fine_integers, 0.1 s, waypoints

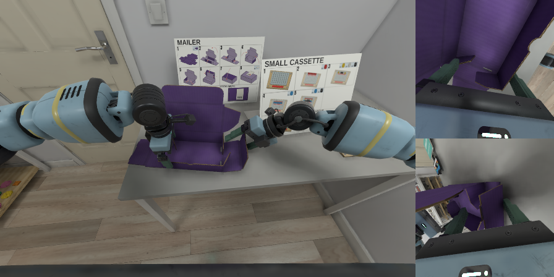R 540 -107 62, 14 67 -73, 2 -74 -67, 81. L 513 127 62, 17 0 -99, -98 -5 -17, 110. Base. Camera 216 -1 449, 67 0 -74, 0 -100 0
53995,-10691,6152,-23966,430,-1835,8107,51257,12709,6248,-21846,20868,-1870,11000,0,0,0

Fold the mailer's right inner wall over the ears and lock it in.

53731,-10677,6114,-23701,1680,-2955,8032,51132,12743,5433,-22098,21014,-1509,11000,14,31,-5
